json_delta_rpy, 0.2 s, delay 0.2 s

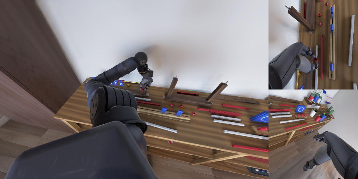R 511 -201 1177, 0 0 -100, 100 0 0, 96, tips 15 -12 123, 21 106 124, 4 106 125, -13 107 122, -28 104 102. L 289 475 1037, -38 -2 -93, -92 -6 38, 8, tips 15 -31 124, 16 -62 125, 7 -45 62, -10 -42 56, -22 -42 51. Base. Head 70 46. Camera 78 76 1488, 24 65 -72, 94 -34 0

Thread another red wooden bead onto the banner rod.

{"left": {"position": {"x": -41.1, "y": 39.0, "z": 5.5}, "rotation": {"roll": 5.2, "pitch": 2.2, "yaw": 4.1}, "grip": 0.00}}
